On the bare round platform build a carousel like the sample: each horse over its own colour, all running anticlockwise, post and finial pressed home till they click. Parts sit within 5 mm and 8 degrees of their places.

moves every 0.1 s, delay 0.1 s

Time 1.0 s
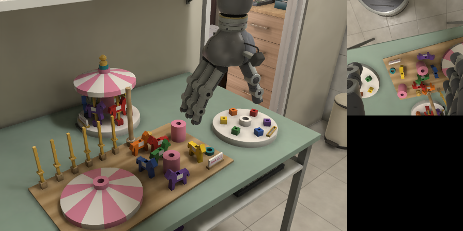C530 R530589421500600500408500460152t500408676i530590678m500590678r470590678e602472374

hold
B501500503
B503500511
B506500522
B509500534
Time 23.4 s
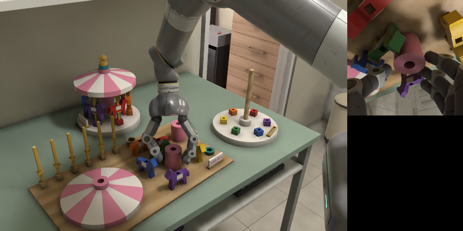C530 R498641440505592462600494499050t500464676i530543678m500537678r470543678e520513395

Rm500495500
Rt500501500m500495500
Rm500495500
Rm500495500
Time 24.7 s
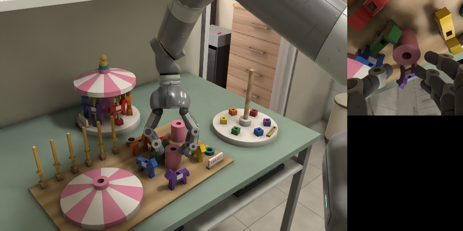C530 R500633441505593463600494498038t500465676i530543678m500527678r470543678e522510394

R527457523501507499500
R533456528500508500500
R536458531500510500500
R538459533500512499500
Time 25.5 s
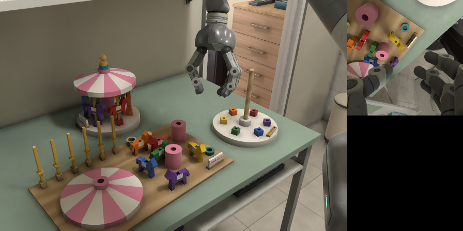C530 R529598467493593464594494468038t500465676i530543678m500527678r470543678e542493401

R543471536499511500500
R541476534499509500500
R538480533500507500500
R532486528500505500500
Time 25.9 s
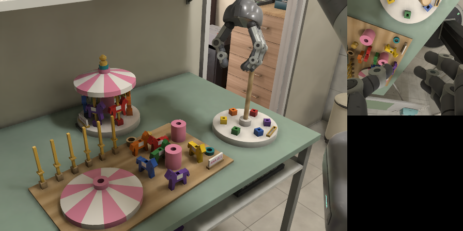C530 R548585483488593465588494453038t500465676i530543678m500527678r470543678e551492411

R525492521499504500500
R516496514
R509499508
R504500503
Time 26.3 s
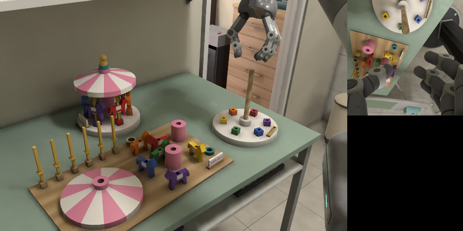C530 R558582492486592464586494449038t500465676i530543678m500527678r470543678e556495420

hold
R500500500
hold
R499500500t500494500i500497500m500513500r500496500
R496504497501500500500t500490500i500499500m500516500r500499500
R491509493501498500500t500491500i500501500
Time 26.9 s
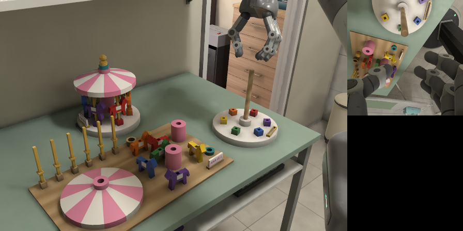C530 R558582492486592464586494449041t500464676i530542678m500529678r470542678e557496421

R483517487502495500500i500501500
R476524481503492500500r500501500
R467528474505486500500
R460530469507482501500
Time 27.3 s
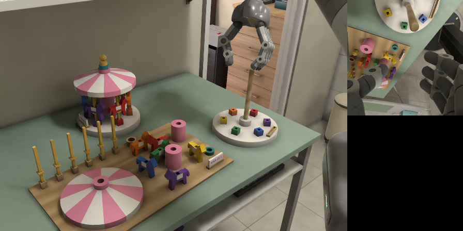C530 R551589487488593466589495455063t500456676i530542678m500542678r470542678e552495416

R456530467507479500500
R455528466507476499500
R455526465507475499500
R455526464506475499500
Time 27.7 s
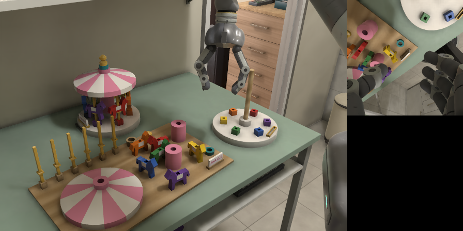C530 R533603472498596473599499486063t500456676i530542678m500542678r470542678e543493403

R455527465505475499500
R457529468505477498500
R461529471503481498500
R467527474502485499500
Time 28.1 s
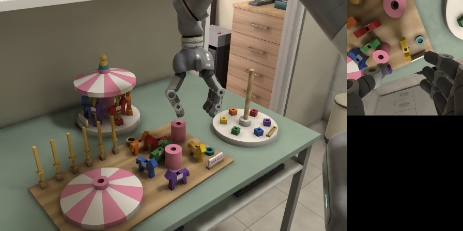C530 R513615457508598483597496524063t500456676i530542678m500542678r470542678e535494390

R475524480502490499500
R482520485501494499500
R487515490500496500500
R493509495500498501500
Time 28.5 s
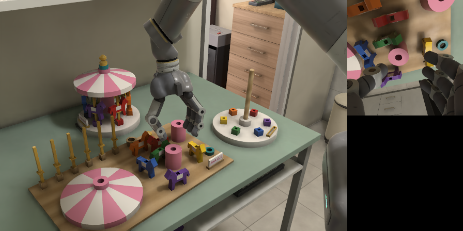C530 R501626448514598487591493540063t500456676i530542678m500542678r470542678e527500385

R498504499500499501500
R500501500
hold
hold
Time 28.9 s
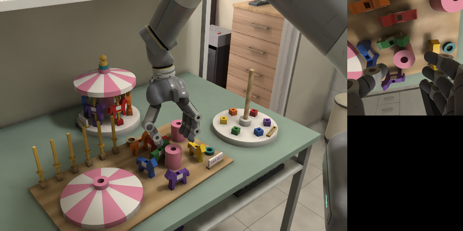C530 R499629446513598487590493542063t500456676i530542678m500542678r470542678e526501385

R501507500
R501515500
R500521500
R500523500
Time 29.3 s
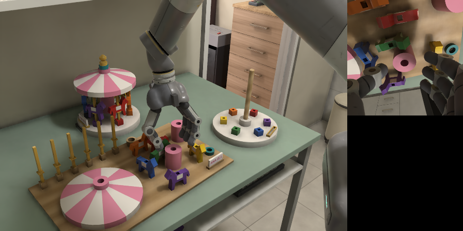C530 R500633446513598487590493542063t500456676i530542678m500542678r470542678e525503386

R501519500
R500512500
R500505500
hold
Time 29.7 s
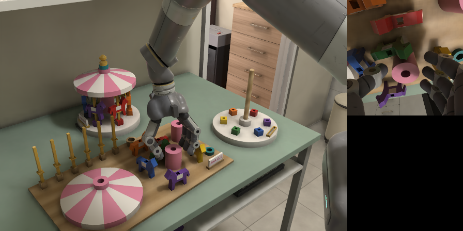C530 R500641446514598487590493542063t500456676i530542678m500542678r470542678e522508388

hold
R500500500t500510500m500494500
Rm500495501
Rm500495501
Rt500504500m500495500
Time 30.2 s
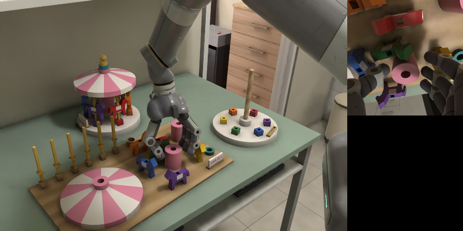C530 R500641446513598487590493542054t500461676i530542678m500539678r470542678e522508388

Rm500494500
Rm500494500
Rm500494500
Rm500494499
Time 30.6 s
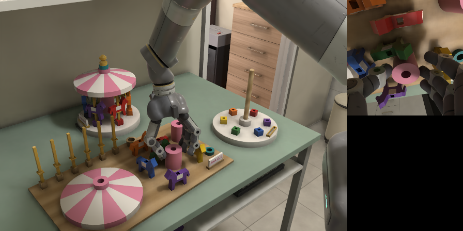C530 R500641446513598487590493542046t500464676i530542678m500534679r470542678e522508388

Rt500502499m500494499
Rt500503499
Rt500504498
Rt500505498
Rt500506498
hold
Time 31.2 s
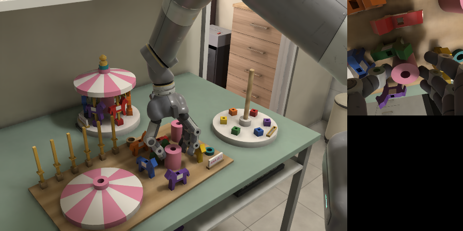C530 R500641446513598487590493542044t500465675i530542678m500532679r470542678e522508388

hold
R500499500
R500498500
R500493500
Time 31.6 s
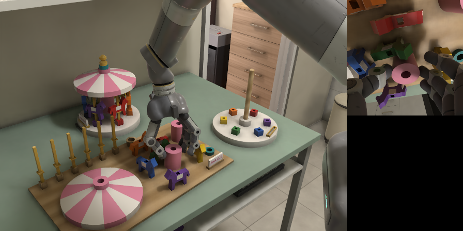C530 R500641446513598487590493542044t500465675i530542678m500533679r470542678e522508388

R500488500
R500482500
R500478500
R500476500
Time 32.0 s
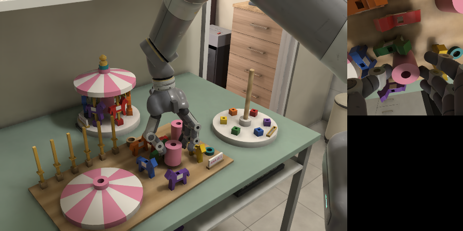C530 R499636446513598487590493542044t500466675i530542678m500533679r470542678e524505387

R501475500
R500475500
R502475502500501499500
R510471508500504499500
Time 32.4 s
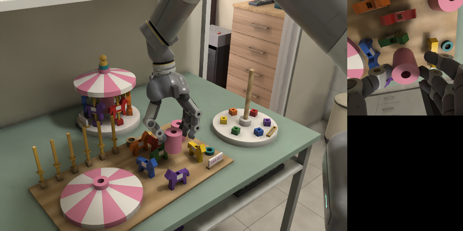C530 R500625446513598487590494542044t500466675i530542678m500533679r470542678e528499384

R519465514500507500500
R530461521500511501500
R537460526500515500500
R541462529500517500500
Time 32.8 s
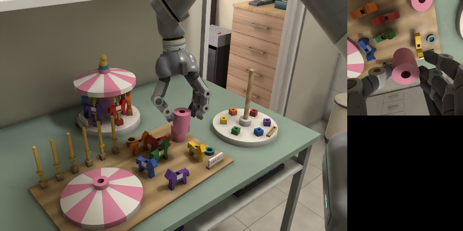C530 R508610452511598487594494532044t500466675i530542678m500533679r470542678e536492384

R542465531500519500500
R544468532500520500500
R545471533500520500500
R547474534499519499500
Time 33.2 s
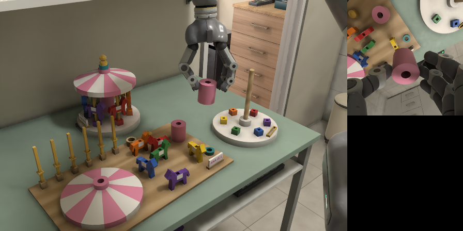C530 R526594466506599484600494504044t500466675i530542678m500533679r470542678e545486389

R547477534499518499500
R544483533499516500500
R540488529500512499500
R534492524500508499500
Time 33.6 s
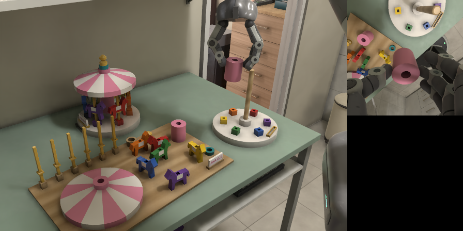C530 R547583481501598482597494476044t500466675i530542678m500533679r470542678e550486399

R526496519500506500500
R517499513
R510501507500501500500
R504501503
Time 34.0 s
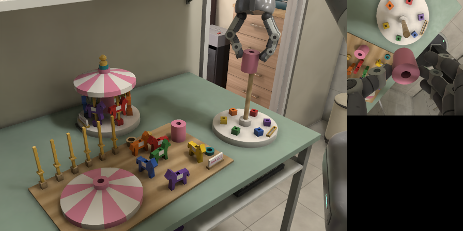C530 R559581490500598482594494466044t500466675i530542678m500533679r470542678e552489407

hold
hold
R500499499
R500499500
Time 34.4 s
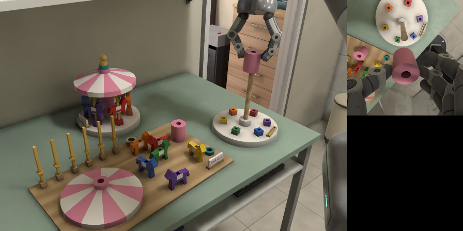C530 R560582491500598481594494466044t500466675i530542678m500533679r470542678e553489408

R502500506500500499500
R504500512
R506500518500500499500
R508500521500500499500
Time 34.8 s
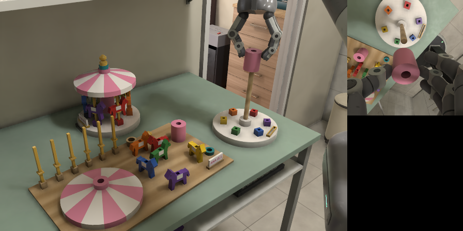C530 R561582493501598482594493466044t500466675i530542678m500533679r470542678e552491410

R506502516500500499500
R503505509
R501505503
R500504501
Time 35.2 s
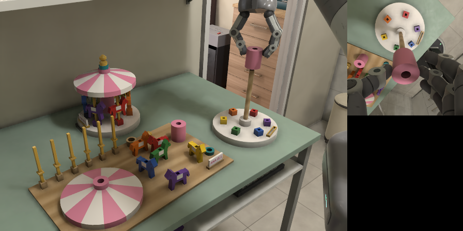C530 R563583500502598481594491466044t500466675i530542678m500533679r470542678e552495417

R500505500
R500506500
R500511500
R500517499
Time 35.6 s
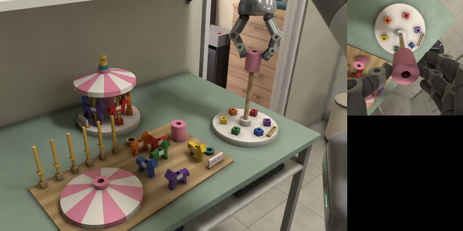C530 R563585501502598481594491466044t500466675i530542678m500533679r470542678e552496417

R500524500499500500500
R500529500498500500500
R501532501494500502500
R501532502490500504500
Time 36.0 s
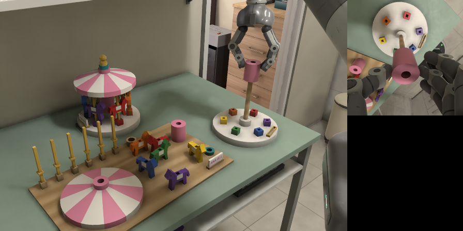C530 R563596500502598480594491466044t500466675i530542678m500533679r470542678e550500421

R501532503488500505500
R501532502486500506500
R501532502485500506500
R502532502486501505500
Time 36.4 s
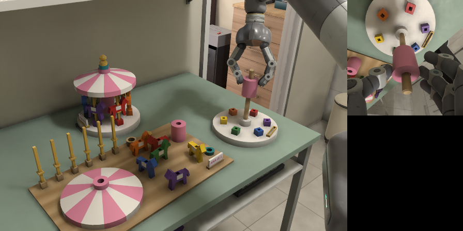C530 R563610501496592462594491468043t500466675i530542678m500533679r470542678e554513435

R501532501490501504500
R500530500494500503500
R500526500497500502500
R501523500
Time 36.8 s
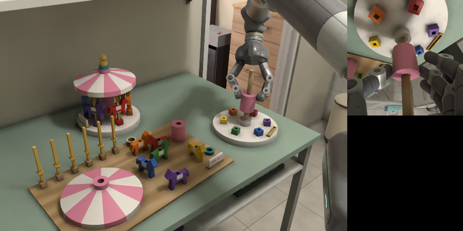C530 R563624501491584447595491469043t500466675i530542678m500533679r470542678e560528447

R500516500
R500509500
R500504500
hold
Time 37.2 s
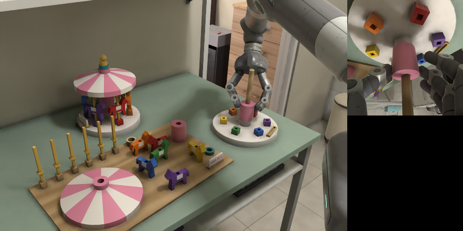C530 R563632501490584446595492469043t500466675i530542678m500533679r470542678e560533449

hold
hold
R500500500t500499501m500496499
Rm500499500
R500500500500499500500t500499500i500501500m500501500r500501500
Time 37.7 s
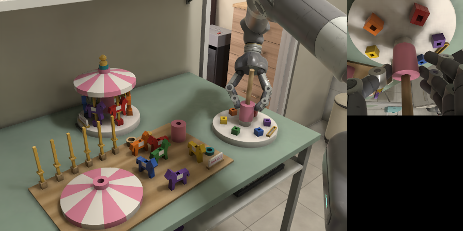C530 R564632501490584446595492469043t500466675i530542678m500533679r470542678e560533449

Rt500499499i500503500m500503500r500503500
Rt500497499i500504500m500504500r500504500
R500499499t500496500i500505500m500505500r500505500
R499494497t500487501i500509500m500514499r500509500
